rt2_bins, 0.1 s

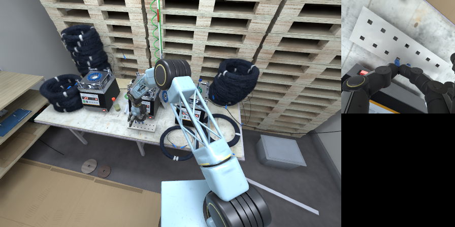R 729 416 86, 0 0 -100, -29 96 0, 0, tips 0 -12 175, 30 101 174, 0 10 178, -30 103 172. Base. Head -2 50. Camera 18 201 989, 65 -2 -76, -4 -100 0

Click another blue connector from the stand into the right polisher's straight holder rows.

0 128 128 138 128 128 128 255 128 128 128 128 128 128 128 128 128 128 127 128 128 128 128 128 128
